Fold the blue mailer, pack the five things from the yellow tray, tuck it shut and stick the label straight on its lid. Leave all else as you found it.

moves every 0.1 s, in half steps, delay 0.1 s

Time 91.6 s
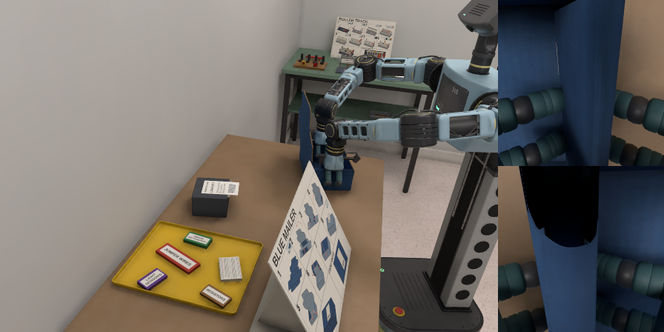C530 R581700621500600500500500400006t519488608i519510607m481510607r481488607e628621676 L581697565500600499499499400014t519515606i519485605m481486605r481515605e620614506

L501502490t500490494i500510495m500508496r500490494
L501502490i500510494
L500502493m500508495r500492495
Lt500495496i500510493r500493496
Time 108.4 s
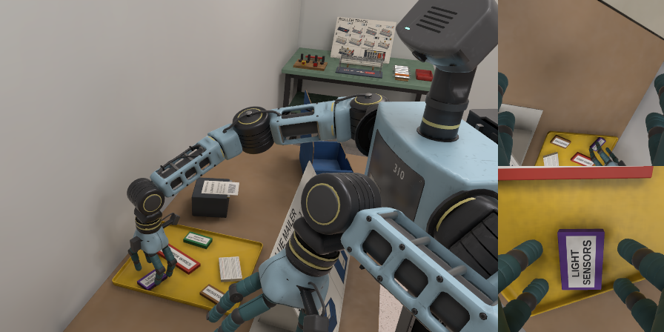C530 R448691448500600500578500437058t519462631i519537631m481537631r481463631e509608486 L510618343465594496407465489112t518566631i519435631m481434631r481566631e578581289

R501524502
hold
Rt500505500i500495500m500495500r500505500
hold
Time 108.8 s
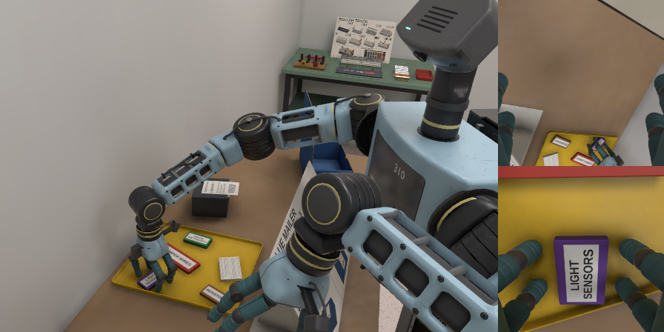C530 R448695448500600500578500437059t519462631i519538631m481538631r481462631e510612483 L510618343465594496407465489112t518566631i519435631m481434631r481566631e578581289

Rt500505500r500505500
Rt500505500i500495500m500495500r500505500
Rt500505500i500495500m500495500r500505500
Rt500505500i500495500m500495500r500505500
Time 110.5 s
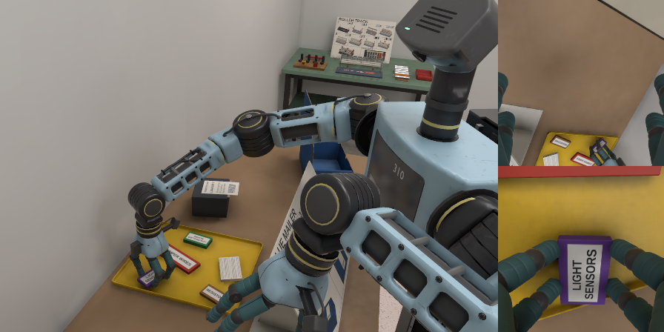C530 R448691448499600500578500437036t519477630i519529631m481528631r481476631e510610485 L510618343465594496407465489112t518566631i519435631m481434631r481566631e578581289

R503360501e497430533
R503362501e496432524
R503398501
hold
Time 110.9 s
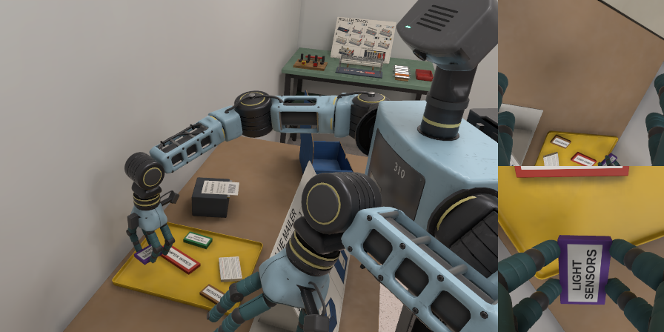C530 R448671448499600500578501437036t519477630i519529631m481528631r481476631e509600491 L510618343465594496407465489112t518566631i519435631m481434631r481566631e578580289

hold
hold
hold
hold
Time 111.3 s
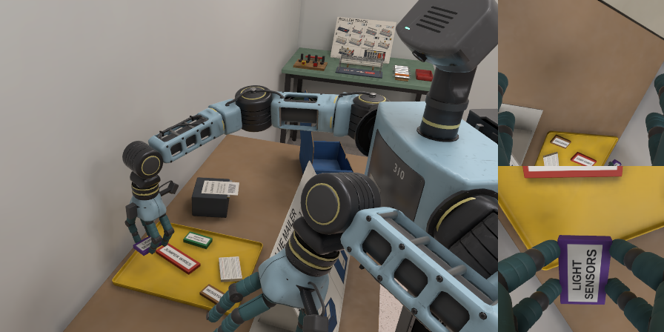C530 R448666448499600500578500437036t519477630i519529631m481528631r481476631e509597492 L510618343465594496407465489112t518566631i519435631m481434631r481566631e578581289

B500500495
B500500481
R502498503 B500500463
B500500449
B500500444
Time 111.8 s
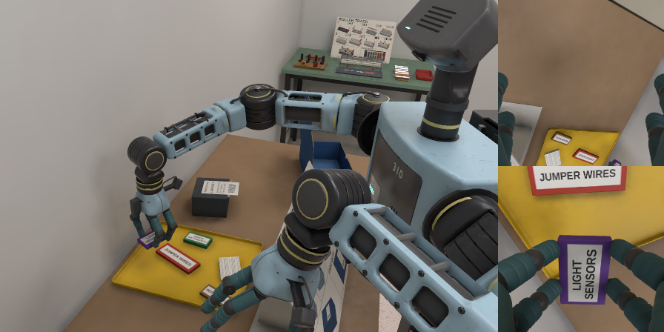C530 R450666455500600500574500433036t519477630i519529631m481528631r481476631e513597497 L506618347465594498407465494112t518566631i519435631m481434631r481566631e571581290

B500500448
B500500462
B500500482
hold
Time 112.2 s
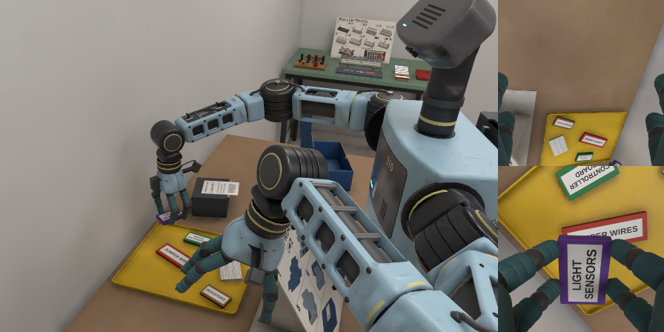C530 R457666478500600500564500423036t519477630i519529631m481528631r481476631e526597509 L497618363465594502407465508112t518566631i519435631m481434631r481566631e553581295

R502498496
hold
hold
hold
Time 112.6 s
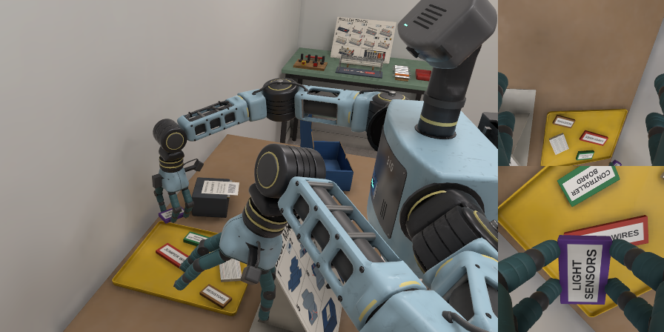C530 R458666478500600500563500422036t519477630i519529631m481528631r481476631e527597509 L497618363465594503407465508112t518566631i519435631m481434631r481566631e552581296

R529480541500520500500
R556460580500538500500
R580442613500554500500
R593438623499560498500
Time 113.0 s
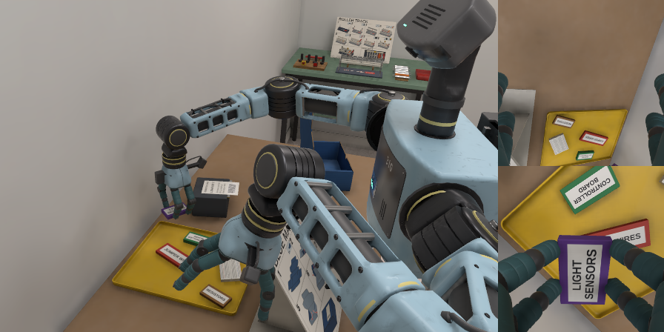C530 R460664482499600500557501418036t519477630i519529631m481528631r481476631e530595514 L497618363465594503407465508112t518566631i519435631m481434631r481566631e553581296

R603440619499564498500e604470599
R613446610499564498500
R626452597499566498500
R639458584498564497500
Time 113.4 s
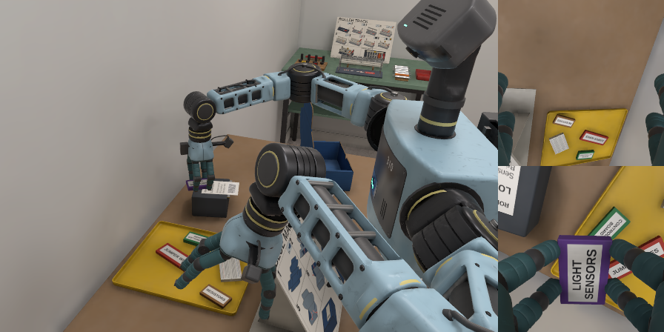C530 R473655499499600500531501405036t519477630i519529631m481528631r481476631e546591532 L497618363465594503407465508112t518566631i519435631m481434631r481566631e553581296

R647462574500564496500
R653466568500564496500
R655468564501564497500
R656470562501564497500
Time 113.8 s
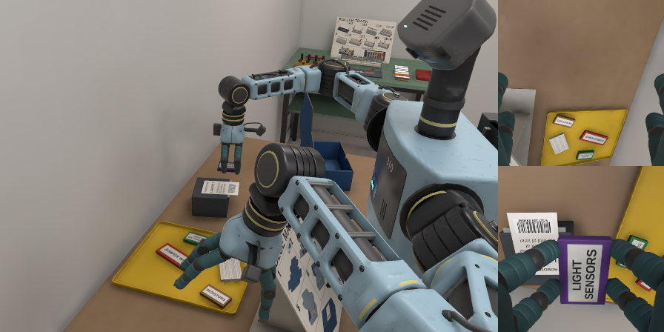C530 R497648514499600500492500400036t519477630i519529631m481528631r481476631e569591543 L497618363465594503407465508112t518566631i519435631m481434631r481566631e552581296

R655470560499564498500
R655470560498564497500
R656470562498564497500
R656470562500562496500e658534453
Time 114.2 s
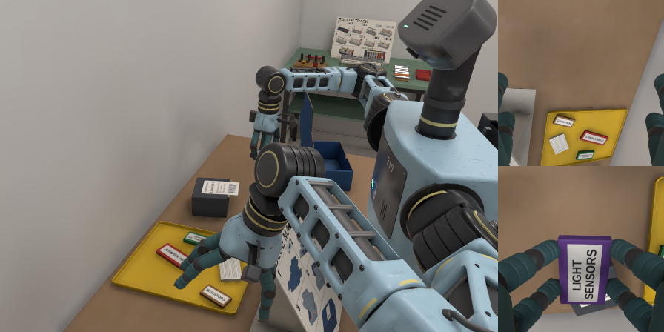C530 R521643524498600500458499409036t519477630i519529631m481528631r481476631e596595545 L497618363465594503407465508112t518566631i519435631m481434631r481566631e552581296

R656474562500562496500e653522438
R655480560500564496500e650498423
R656490562500564496500e645486407
R656498566501564497500e627490397
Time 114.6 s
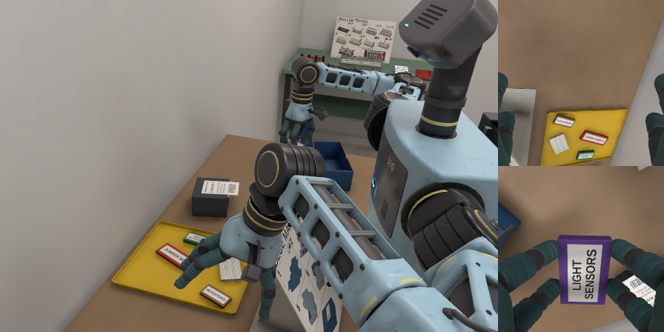C530 R546639534498600500430499429036t519477630i519529631m481528631r481476631e622598536 L497618363465594503407465508112t518566631i519435631m481434631r481566631e552581296

R648512576501566497500e603498401
R635528589501568497500e576506415
R610546608501568497500
R583558622501566497500
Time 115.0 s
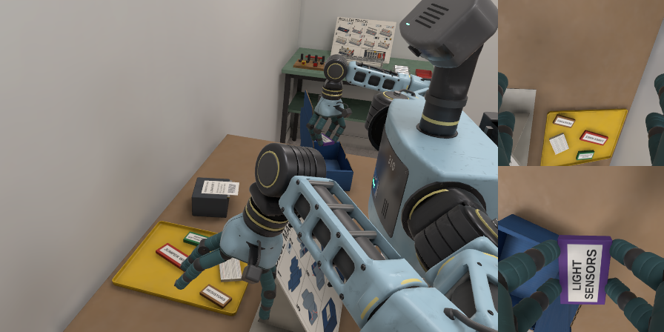C530 R569640546499600500409499458036t519477630i519529631m481528631r481476631e640598520 L497618363465594503407465508112t518566631i519435631m481434631r481566631e552580296

R559568636501560497500
R544572643501550497500e471508536
R530574647503534498500e454512551
R521572641503520498500e444512557
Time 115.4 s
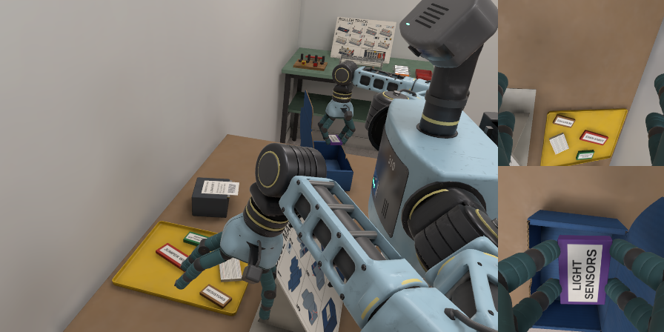C530 R580650566499600498400499490036t519477630i519529631m481528631r481476631e640598520 L497618363465594503407465508112t518566631i519435631m481434631r481566631e552581296

R514552603e456508543
R509528558
hold
hold
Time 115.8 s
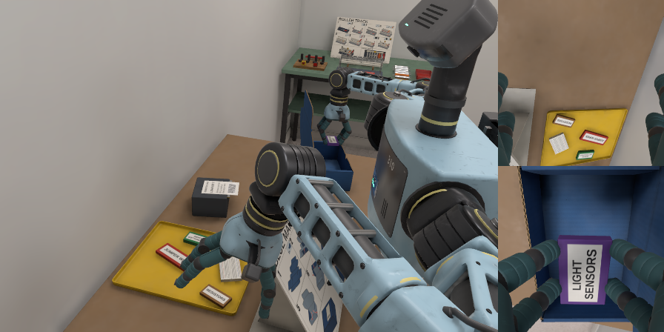C530 R582660585500600498400500499036t519477630i519529631m481528631r481476631e632600528 L497618363465594503407465508112t518566631i519435631m481434631r481566631e552581296

hold
R502498499503500501500
hold
hold
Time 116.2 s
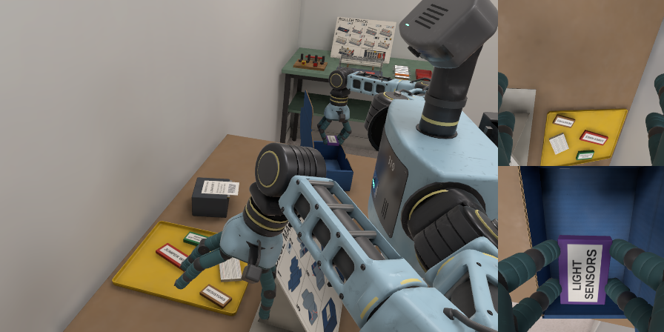C530 R583660585500600500400500499036t519477630i519529631m481528631r481476631e632600528 L497618363465594503407465508112t518566631i519435631m481434631r481566631e552581296

hold
hold
hold
R498500497
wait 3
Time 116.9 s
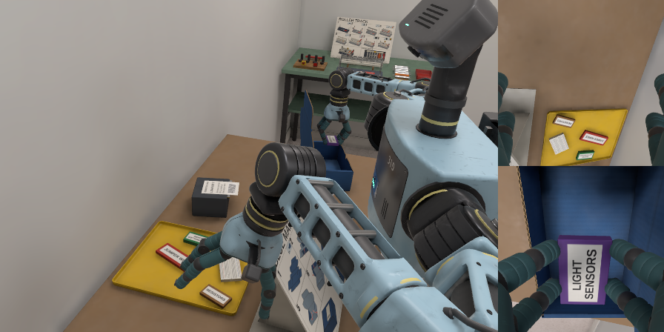C530 R582660585500600500400500499036t519477630i519529631m481528631r481476631e632600528 L497618363465594503407465508112t518566631i519435631m481434631r481566631e552581296

hold
R496534505
R492572510
R491600513
R495606510e475526516
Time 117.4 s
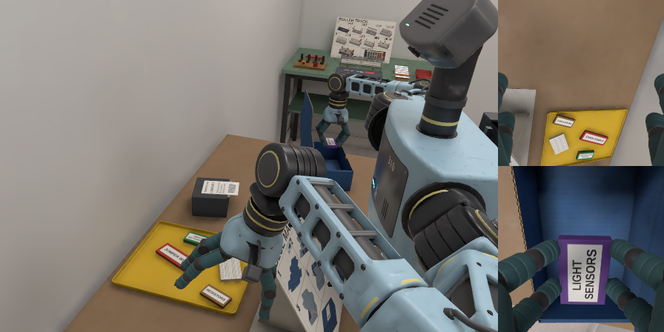C530 R582664586500600500400500499036t519477630i519529631m481528631r481476631e631600529 L497618363465594503407465508112t518566631i519435631m481434631r481566631e552581296

R499606506e479528511
R499602503e479530509
R502592499
R502580499
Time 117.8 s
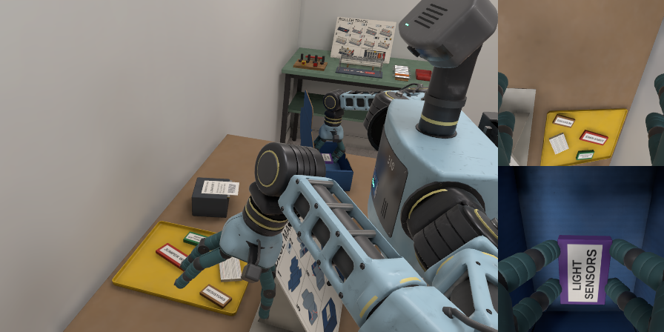C530 R581681588500600500400500499036t519477630i519529631m481528631r481476631e627605531 L497618363465594503407465508112t518566631i519435631m481434631r481566631e552581296

R502566499
R502552499t500510497i500482495m500482495r500517494
R501532497t500503499i500494499m500494499r500506499
Rt500499500i500501500m500501500r500499500
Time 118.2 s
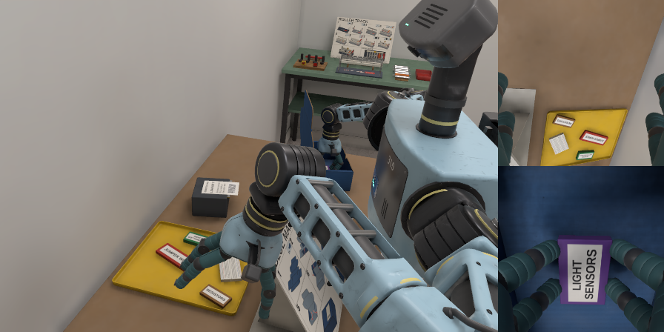C530 R581693588500600500400500499036t519477630i519529631m481528631r481476631e624608533 L497618363465594503407465508112t518566631i519435631m481434631r481566631e552581296

Rt500497500i500503500m500503500r500497500
R502500499t500495500i500505500m500505500r500495500
R502500499t500490500i500507500m500507500r500491500
Ri500505500r500490500
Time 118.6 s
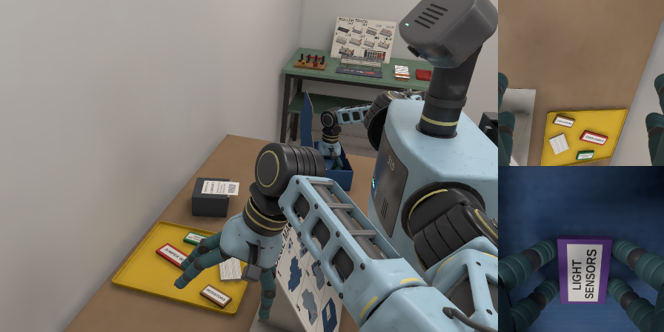C530 R581695587500600500400500499041t519474630i519532631m481531631r481473631e623608533 L497618363465594503407465508112t518566631i519435631m481434631r481566631e552581296

Rt500495501i500501500m500501500r500491500
Ri500498500r500493500
Rr500495500
Rr500501500
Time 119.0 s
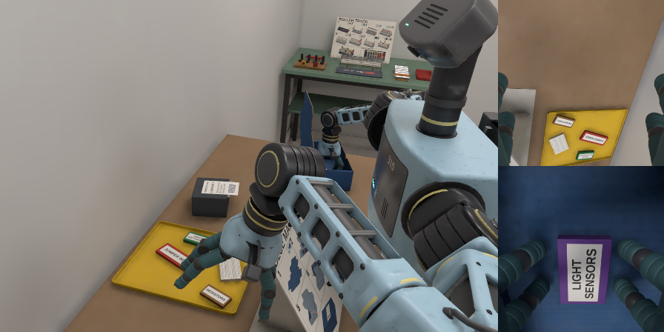C530 R581696588500600500400500499054t519466631i519536631m481535631r481463631e623608533 L497618363465594503407465508112t518566631i519435631m481434631r481566631e552581296

Rr500503500
hold
hold
R502480499
R502456499r500501500
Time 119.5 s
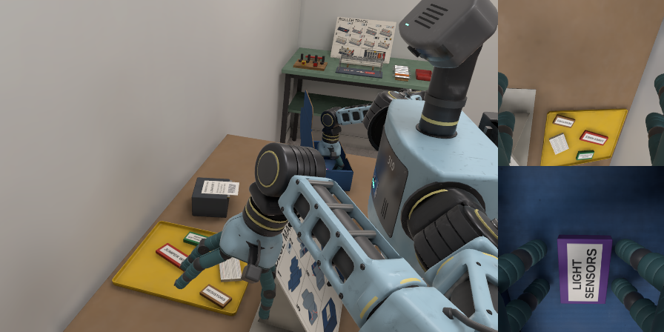C530 R581695588500600500400500499052t519466631i519534631m481534631r481465631e623608533 L497618363465594503407465508112t518566631i519435631m481434631r481566631e552581296

R503414498
R503376498e532470484
R510350494497498499500e538464478
R517340486e535468480
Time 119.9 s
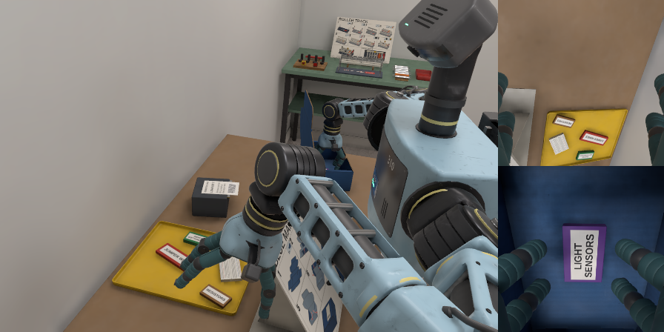C530 R581685588500600500400500499053t519466631i519534631m481534631r481465631e627605531 L497618363465594503407465508112t518566631i519435631m481434631r481566631e552581296

R520346461487500499500
R519356433480500499500
R511372403476500499500
R502384385473500498500
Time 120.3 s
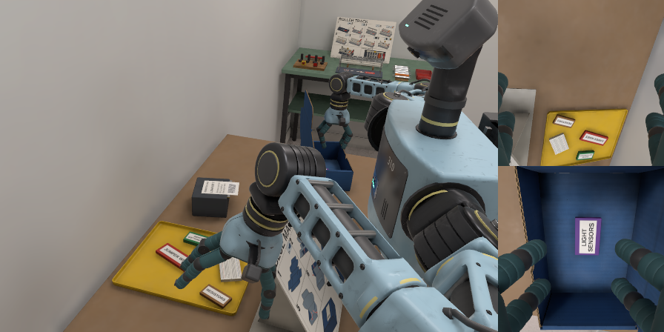C530 R583660583500600496400500499053t519466631i519534631m481534631r481465631e633600527 L497618363465594503407465508112t518566631i519435631m481434631r481566631e552581296

R491398371473500498500e533458470
R479408364473500498500e527442471 Le502498499
R459422362476498499500e518446479
R436432367478498500500t500494500i500506500m500506500r500494500
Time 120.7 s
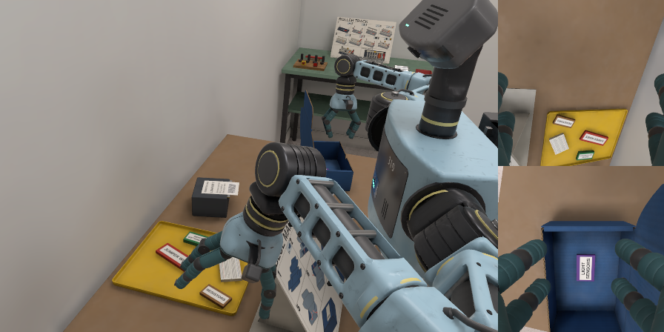C530 R582643564500599484400500499052t519466631i519534631m481534631r481465631e639594522 L497618363465594503407465508112t518566631i519435631m481434631r481566631e552581296

R405452385486498500500t500492500i500508500m500508500r500492500
R379468404493500500500
R360488419498496501500r500496500
R351504427504492502500
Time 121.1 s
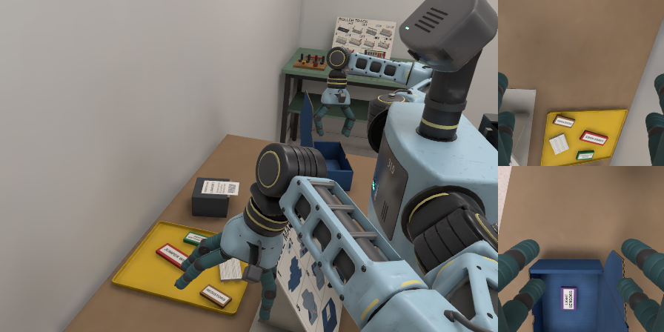C530 R569634545501597477400500498065t519459631i519540631m481540631r481459631e637588524 L497618363465594503407465508112t518566631i519435631m481434631r481566631e552581296

R349516428505486504500
R352526424508478505500
R355534419507472507500
R356538416508468509500
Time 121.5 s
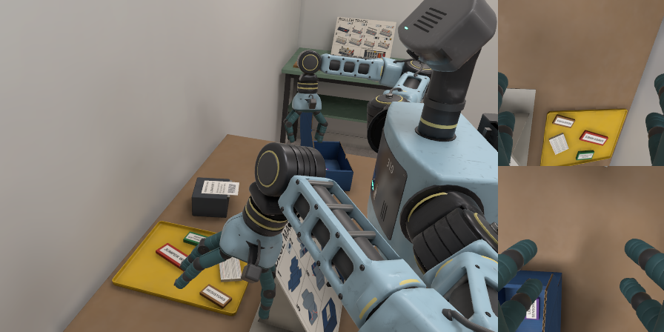C530 R546636534502598480400501492068t519458631i519542631m481542631r481458631e620587536 L497618363465594503407465508112t518566631i519435631m481434631r481566631e552581296

R358542415508466509500
R359542417510466508500
R359542417510466508500e338530514
R359542414511466510500e336528500
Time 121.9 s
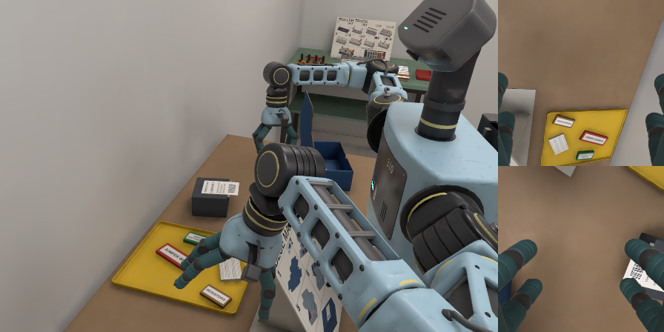C530 R523642522503599485403499474068t519458631i519542631m481542631r481458631e597591544 L497618363465594503407465508112t518566631i519435631m481434631r481566631e552581296

R363544409511466510500e340524484
R367544404511464510500
R379544392510464508500
R391544382509464506500
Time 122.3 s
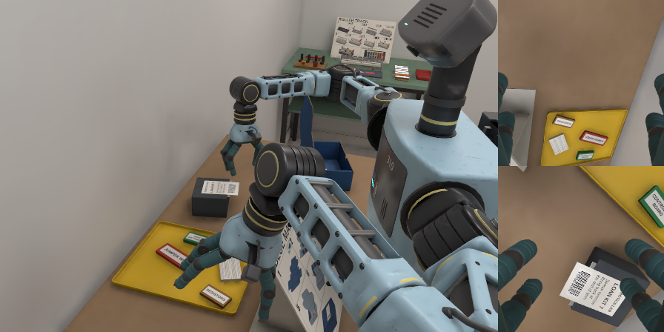C530 R501649509502600491410498456068t519458631i519542631m481542631r481458631e571596543 L497618363465594503407465508112t518566631i519435631m481434631r481566631e552580296

R406544368509464506500
R419544359506464506500
R429544353506464506500e385522410
R434544350506464506500e392520398
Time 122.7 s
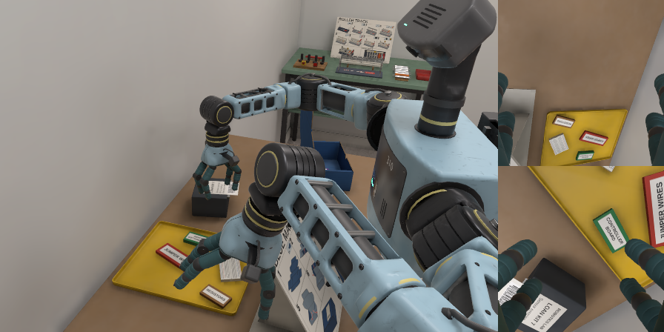C530 R484657489502600495420499439068t519458631i519542631m481542631r481458631e548600533 L497618363465594503407465508112t518566631i519435631m481434631r481566631e552580296

R434544350506464506500e398518385
R439542356506466506500e408518379
R456530395505476504500
R477516439502486503500
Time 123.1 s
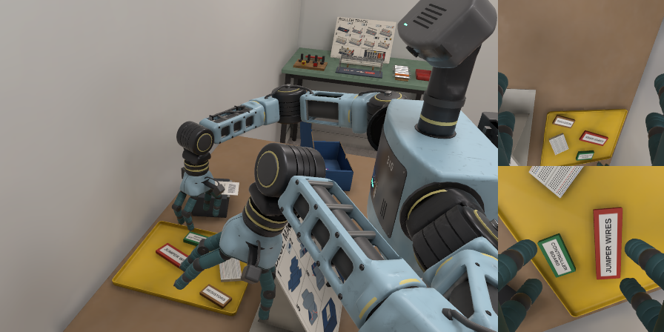C530 R474664466501600499434500425068t519458631i519542631m481542631r481458631e532603516 L497618363465594503407465508112t518566631i519435631m481434631r481566631e552580296

hold
hold
hold
hold
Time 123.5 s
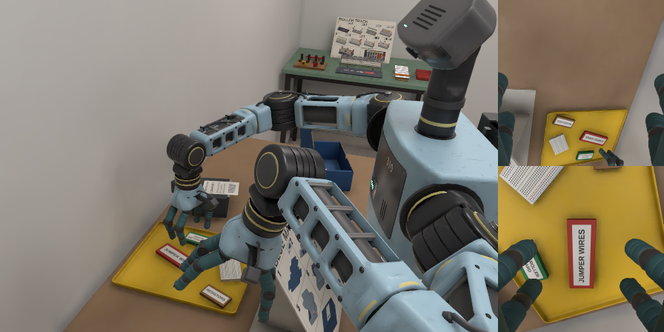C530 R470666459501600500438501421068t519458631i519542631m481542631r481458631e528604509 L497618363465594503407465508112t518566631i519435631m481434631r481566631e553581296

hold
hold
R502500503
hold
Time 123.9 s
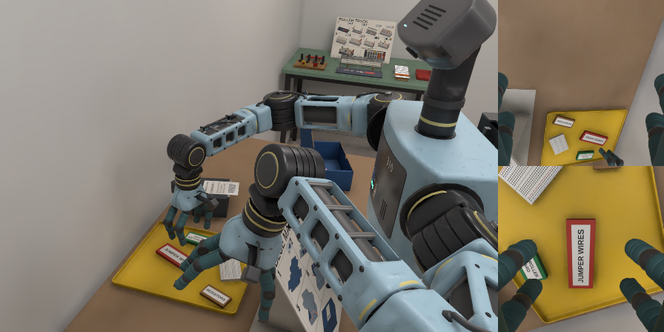C530 R470666459500600500438500421068t519458631i519542631m481542631r481458631e528604509 L497618363465594503407465508112t518566631i519435631m481434631r481566631e553581296

hold
hold
hold
R484532515
R465568527
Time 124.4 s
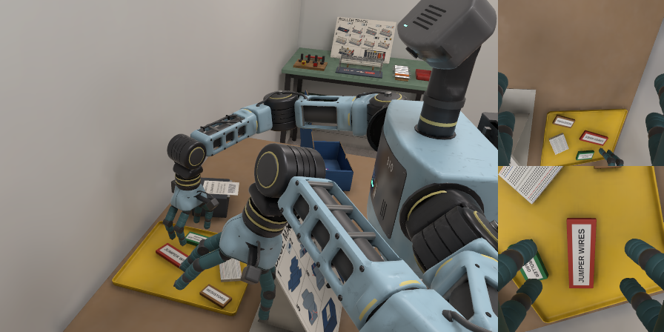C530 R470666459500600500438500421068t519458631i519542631m481542631r481458631e528604509 L497618363465594503407465508112t518566631i519435631m481434631r481566631e553581296

R453596537500502500500
R449606540
R459600533
R473592524
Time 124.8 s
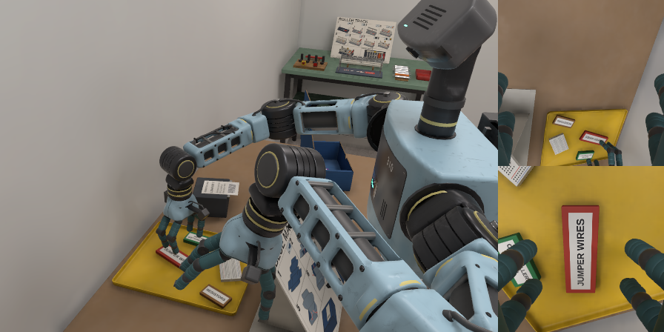C530 R464678463501600500438501422068t519458631i519542631m481542631r481458631e527610505 L497618363465594503407465508112t518566631i519435631m481434631r481566631e553581296

R488582515
R495570508
R499548503
R501526502
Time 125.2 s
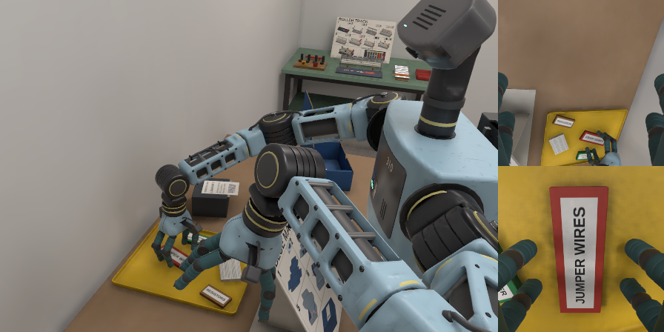C530 R460692466501600500438501422068t519458631i519542631m481542631r481458631e526616499 L497618363465594503407465508112t518566631i519435631m481434631r481566631e553581296

hold
Rt500505500i500495500m500494500r500505500
hold
Ri500495500r500505500
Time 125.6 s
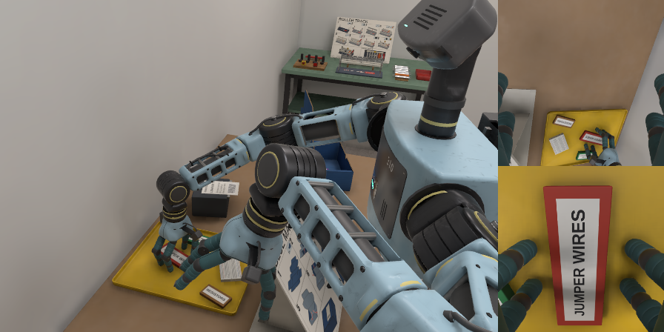C530 R460695466500600500438500422068t519458631i519542631m481542631r481458631e526617498 L497618363465594503407465508112t518566631i519435631m481434631r481566631e553581296

Rt500505500i500495500m500495500r500505500
Rt500505500i500495500m500495500r500505500
Rt500505500i500495500m500495500r500505500
Rt500505500i500495500m500495500r500505500
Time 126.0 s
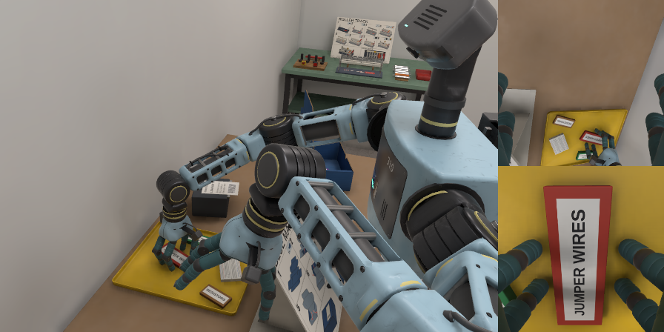C530 R460695466500600500438500422058t519463631i519537631m481536631r481464631e526617498 L497618363465594503407465508112t518566631i519435631m481434631r481566631e552581296

Rt500505500i500495500m500495500r500505500
Rt500505500i500495500m500495500r500505500
Rt500505500i500495500m500495500r500505500
Rt500505500i500495500m500495500r500505500
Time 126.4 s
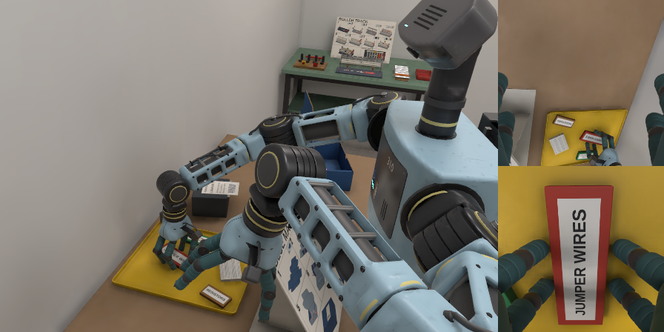C530 R460695466500600500438500422049t519467631i519532631m481532631r481469631e526617498 L497618363465594503407465508112t518566631i519435631m481434631r481566631e552581296

Rt500505500i500495500m500495500r500505500
Rt500505500i500500501m500500501r500500501
Rt500503499i500496499m500496499r500504499
Rt500508498i500487497m500487497r500514497
Rt500513496i500478493m500478493r500522493
